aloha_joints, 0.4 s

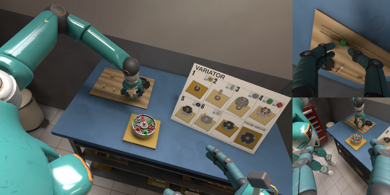R joints 63 52 -16 99 125 -90 50, 403 -97 330, -25 83 -50, 97 25 -5, 126, tips 0 -75 146, 12 74 147, -12 74 147. L joints 87 80 -94 107 -104 66 -141, 474 380 49, 20 19 -96, -96 22 -16, 29, tips 0 24 145, 12 -22 147, -12 -23 147. Torso joints 481. Base. Camera 217 -133 687, 37 55 -75, 90 -41 14
[1.518, 1.405, -1.645, 1.873, -1.820, 1.148, -2.456, 0.23, 0.000, 0.024, 0.145, 0.012, -0.022, 0.147, -0.012, -0.023, 0.147, 1.105, 0.903, -0.281, 1.724, 2.177, -1.572, 0.875, 1.00, 0.000, -0.075, 0.146, 0.012, 0.074, 0.147, -0.012, 0.074, 0.147, 0.481, 0.000, 0.000, 0.000]

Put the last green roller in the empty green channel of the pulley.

[1.491, 1.391, -1.650, 1.865, -1.837, 1.125, -2.430, 0.15, 0.000, 0.018, 0.145, 0.012, -0.015, 0.147, -0.012, -0.016, 0.147, 1.105, 0.903, -0.280, 1.725, 2.177, -1.572, 0.876, 1.00, 0.000, -0.075, 0.146, 0.012, 0.074, 0.147, -0.012, 0.074, 0.147, 0.481, 0.000, 0.000, 0.000]
